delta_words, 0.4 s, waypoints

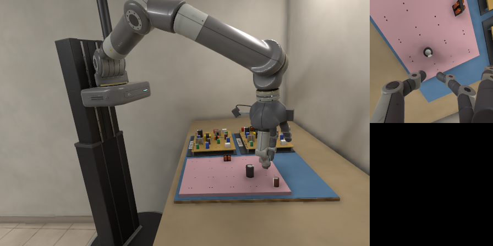R 221 287 586, 3 100 6, 58 -7 81, 24, tips 0 -25 176, 30 122 159, 0 22 178, -30 124 157. Base. Camera 381, -3 26 97, 100 10 0

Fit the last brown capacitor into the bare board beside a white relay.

R right 6 down 4 near 43 cw 1 tipright 1 close 1t500500499i500503497m500500500r500500500 B500500500
